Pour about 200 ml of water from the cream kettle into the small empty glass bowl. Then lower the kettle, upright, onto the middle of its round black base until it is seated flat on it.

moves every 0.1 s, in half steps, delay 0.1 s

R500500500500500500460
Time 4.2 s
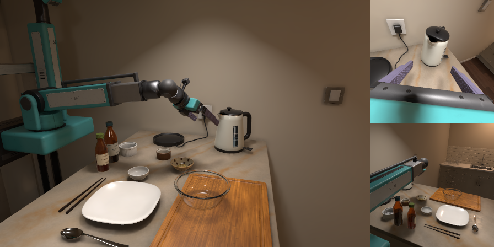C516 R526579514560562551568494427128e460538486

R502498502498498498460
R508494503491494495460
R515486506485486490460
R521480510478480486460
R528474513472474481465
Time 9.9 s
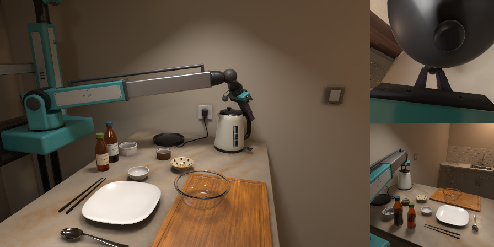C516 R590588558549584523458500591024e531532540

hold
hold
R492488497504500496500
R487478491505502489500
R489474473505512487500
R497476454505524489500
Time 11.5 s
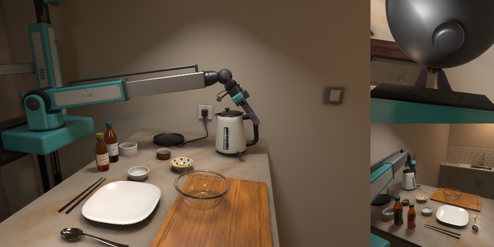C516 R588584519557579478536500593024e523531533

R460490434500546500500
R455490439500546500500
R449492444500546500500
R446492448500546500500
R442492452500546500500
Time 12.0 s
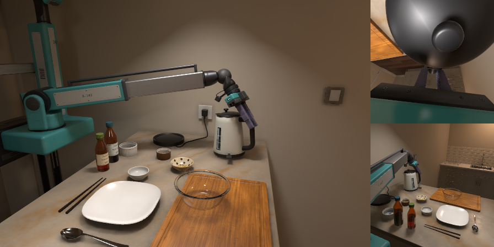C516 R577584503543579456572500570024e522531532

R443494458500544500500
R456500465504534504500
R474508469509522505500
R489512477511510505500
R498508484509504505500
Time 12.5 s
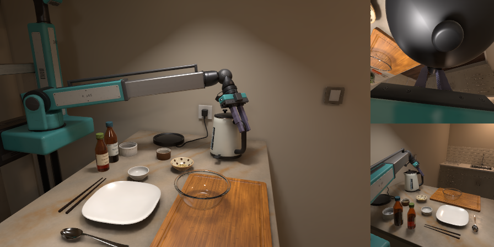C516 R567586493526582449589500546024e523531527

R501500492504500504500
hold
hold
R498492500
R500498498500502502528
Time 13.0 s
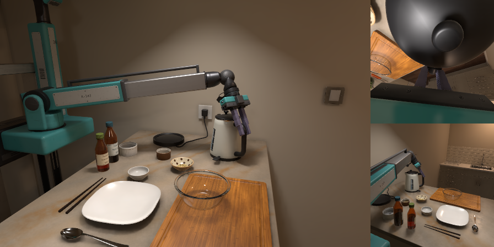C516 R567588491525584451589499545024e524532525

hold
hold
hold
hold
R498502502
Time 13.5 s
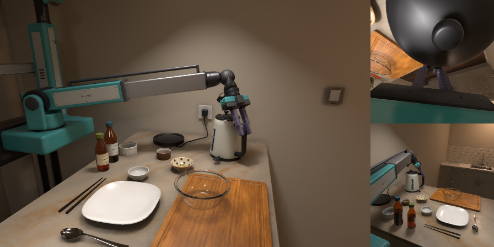C516 R567587491525584451589500545052e525531524

R498502502
R496490504
R495472509500496500500
R493448513500486500500
R493432513500476502500
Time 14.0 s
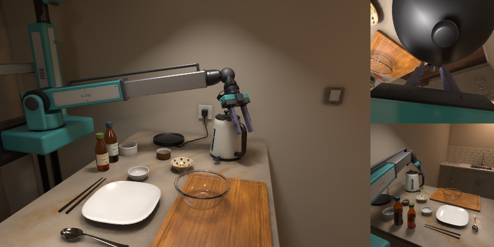C516 R566583492525584452588500547052e523526525

R493436507500462504500
R492454501498450504500
R489472495498444504500
R487482495498442504500
R487490491498442504500
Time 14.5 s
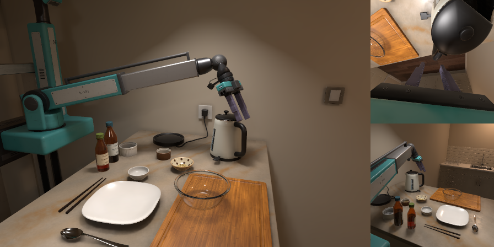C516 R564570493540585465562503579052e510516517

R485498492499442506500
R485504490501442506500
R483506490500442504500
R481510488498442504500
R481514488499442506500
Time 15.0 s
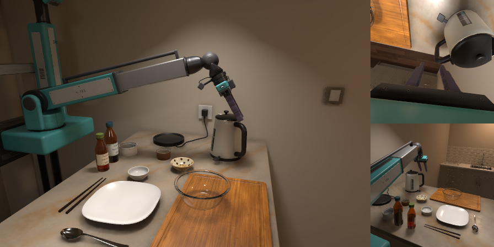C516 R560570490549586489512505599052e500516499

R483520490499444506500
R483524490498444504500
R485530492498448504500
R489534493500456504500
R498534496500470502500
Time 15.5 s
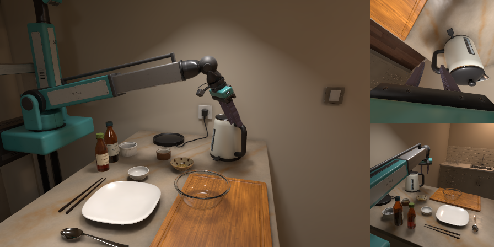C516 R555577488545588512463506593052e500521483

R502530502500482502500
R502518502498490502500
hold
R500498500500500500500
R500498500
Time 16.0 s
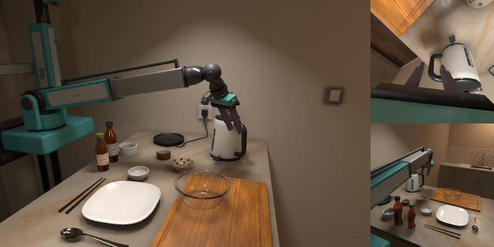C516 R555582488542589518451506587052e502524481

R502502500
R508510503500502500500
R515522506
R523538509500502500500
R532552512500502500500
R538558516500502500500
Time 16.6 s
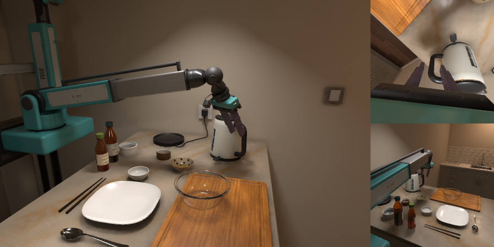C516 R559588489542589517452505588052e507531483

R540556517
R534548516
R527536511
R519528508
R515520506
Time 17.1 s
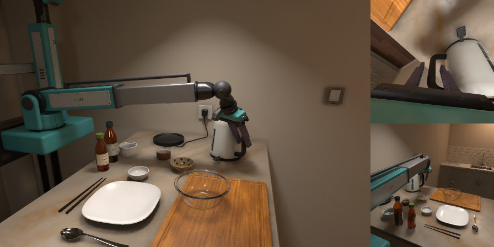C516 R568601493542589517453505588052e515541486

R506510503
R502504502
R500500500500500500460
R500500500500500500460
R500500500500500500460
hold
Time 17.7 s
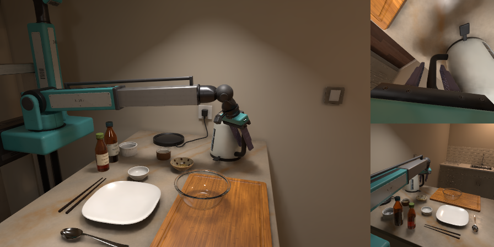C516 R570603494542589517453506588052e515542487

hold
R500500500500500500460
hold
hold
hold
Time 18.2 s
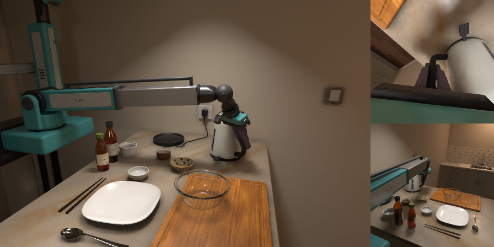C516 R569603494542589517453506588023e515542487

hold
R498490500498500498500
R496480504494500497500
R495466511487500493500
R492456515483500490500
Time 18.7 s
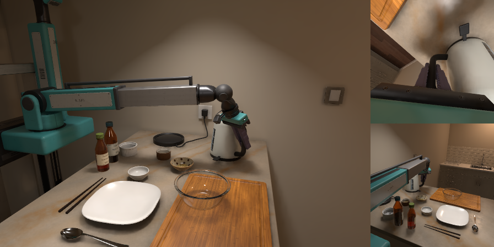C516 R569602495543589514453509588023e513540491

R490452517482500488500
R488450519481500488500
R484444522481500488500
R485442524481500488500
R485438524485500490500
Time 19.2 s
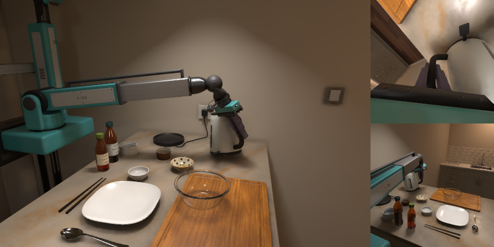C516 R566591500553584496455532583023e503534507

R485434524489500493500
R486432520498500498500
R486436516506500501500
R491448505
R494464503
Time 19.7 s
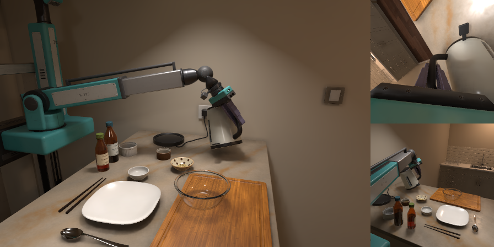C516 R564578504559579484458547578023e498527516

R496476502
R493484505
hold
R492488503515500506500
R494488503517500508500
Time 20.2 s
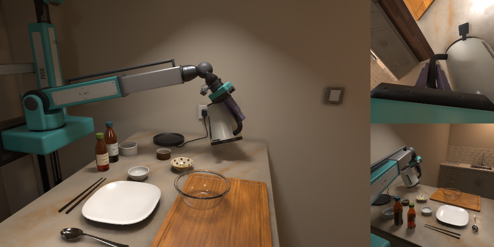C516 R564575504560579484458547578023e498524516

hold
hold
hold
R490490503513500507500
R490488499515500506500
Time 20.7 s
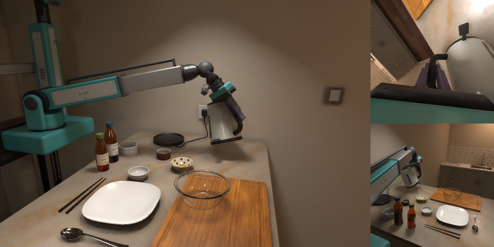C516 R565575504559580486458545579023e498523515

R491484489513502507500
R489480477
R486476467511502505500
R483474456511504505500
R482470446509506505500
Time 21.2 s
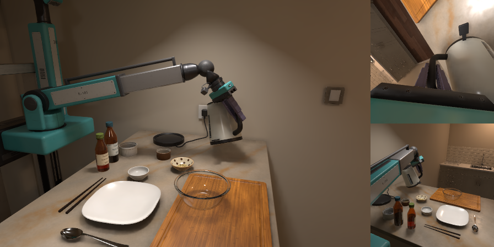C516 R563573498558581487458543580023e498521508

R482468434508506503500
R479466424508506503500
R476464416509506505500
R476464412507506505500
R478464412509508505500
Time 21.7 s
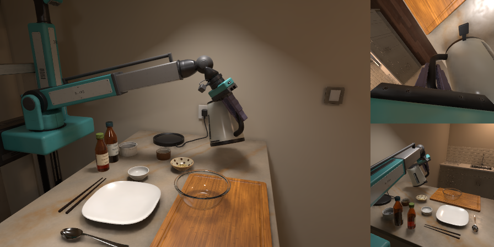C516 R560568477557580482462545581023e495516492

R477462410508508503500
R475460410506508503500
R475462410506508503500
R475464410506508503500
R476464412508508503500
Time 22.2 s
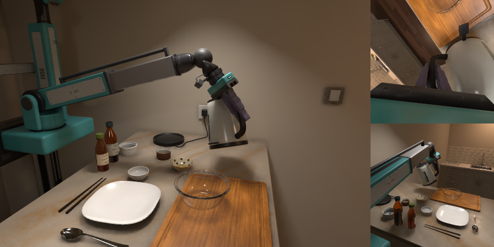C516 R556561452556579476468547582023e492511474

R476464412508508503500
R476464412508506503500
R475464410506506503500
R475464410506508501500
R474464412508508501500
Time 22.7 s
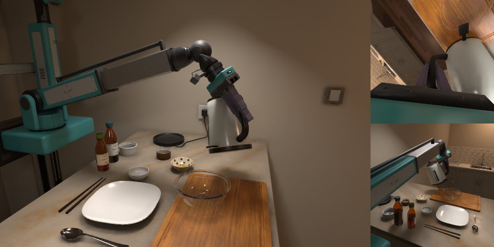C516 R552555429554579471472549582023e490507459

R474464412508506501500
R476464412506506503500
R476464412506508501500
R476466412508508501500
R474466412508508501500
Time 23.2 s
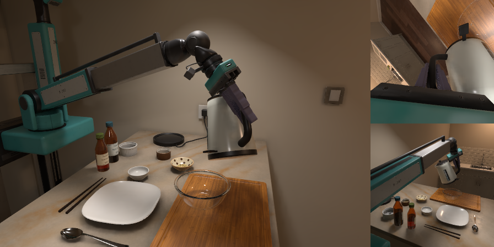C516 R546549402553577465478552582023e487501436

R471468411506506501500
R471472411506506499500
R470478413506508499500
R470484413506508501500
R464496416506508501500
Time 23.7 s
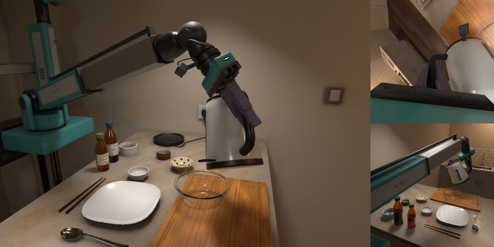C516 R541545376552575459484555582023e484499416

R460508418506508501500
R457524426506508501500
R456538435508506501500
R456550449508506501500
R453558461508506501500
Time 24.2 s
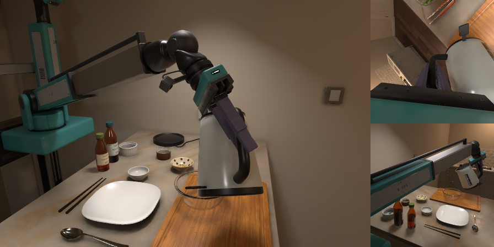C516 R531554354549574454489558581023e477509401

R459546479504504500500
R471516495496502498500
R483486508490502499500
R490472515488502499500
R494470517490500499500
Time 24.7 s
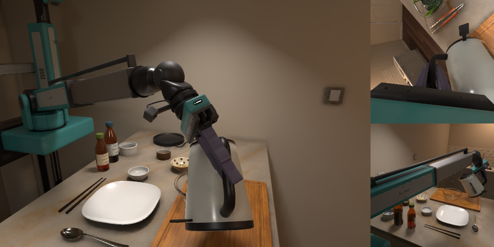C516 R525563349548568445492566574023e472520404

R496472517490500497500
R496476517492500497500
R494478517492500499500
R494478515494498501500
R495480513498498498500
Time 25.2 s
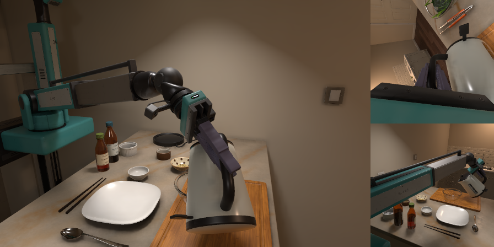C516 R525560352549557434494578562023e470524413

R495482511500500498500
hold
R495488507504500500500
R495488505
R495488505504500500500
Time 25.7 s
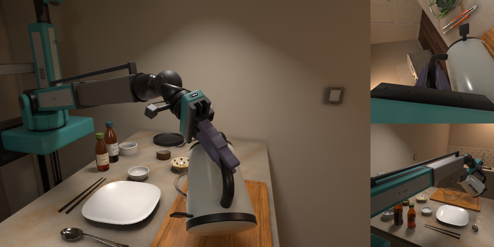C516 R524559353550553432494581559023e469525416

hold
hold
hold
R495486507
R493484509504500500500
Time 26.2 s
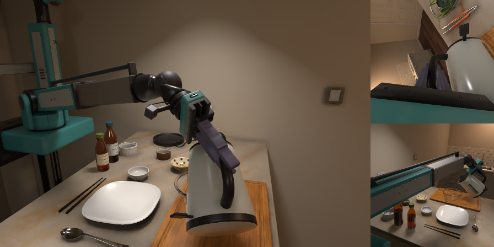C516 R524559353550553431494581558023e469525416

hold
R493486507
R495488505
hold
hold
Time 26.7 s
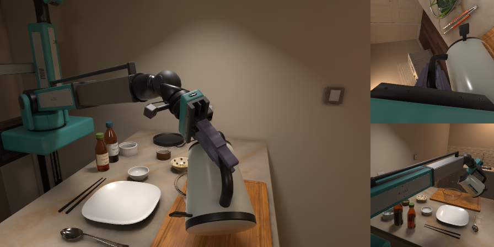C516 R524558353550552431494581558023e469525417

hold
hold
hold
hold
hold
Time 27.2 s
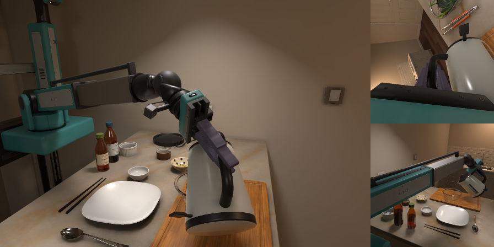C516 R524558353550552431494581558023e469525417

hold
hold
hold
hold
hold
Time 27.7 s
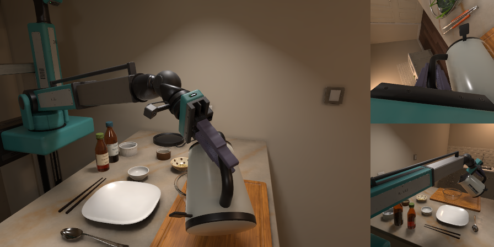C516 R524558353550552431494581558023e469525417

hold
hold
hold
hold
hold
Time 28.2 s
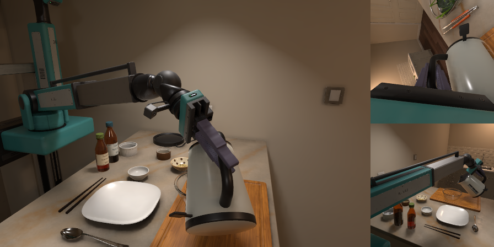C516 R524558353550552431494581558023e469525417

hold
hold
hold
hold
hold
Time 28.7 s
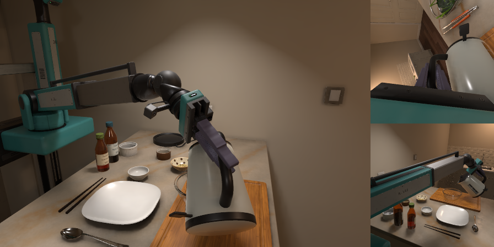C516 R524558353550552431494581558023e469525417

hold
hold
hold
hold
hold
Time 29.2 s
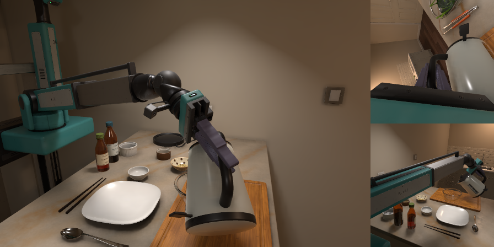C516 R524558353550552431494581558023e469525417

hold
hold
hold
hold
hold
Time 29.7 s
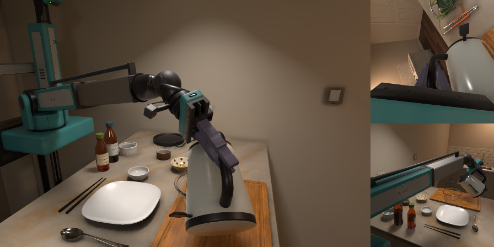C516 R524558353550552431494581558023e469525417

hold
hold
hold
hold
hold
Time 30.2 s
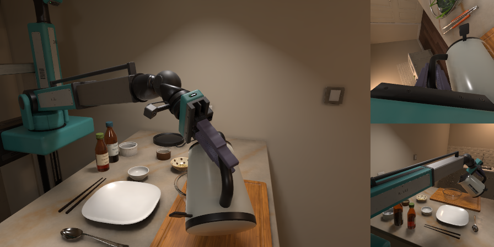C516 R524558353550552431494581558023e469525417

hold
hold
hold
hold
R495486509500500498500
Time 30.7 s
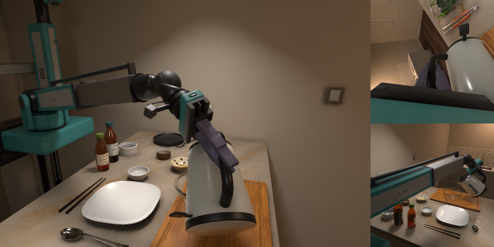C516 R524558353550552431494581558023e469525417

R495484513496500498500
R494484517496500500500
R494484517496500500500
R496484515494500499500
R495486513496500498500
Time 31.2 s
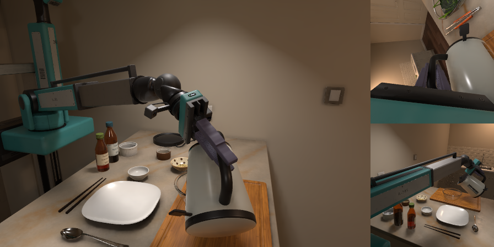C516 R524557355550546427495586551023e468529422

R495486511500500500500
hold
hold
R496488504502500500500
hold
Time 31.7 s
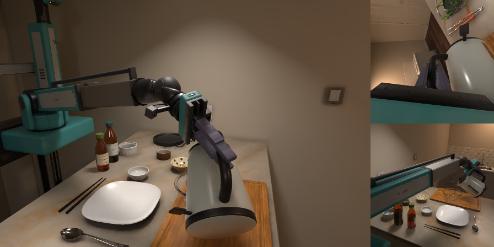C516 R524557356550544426495587549023e468529423

hold
hold
hold
R495488507502500500500
R495488507500500500500
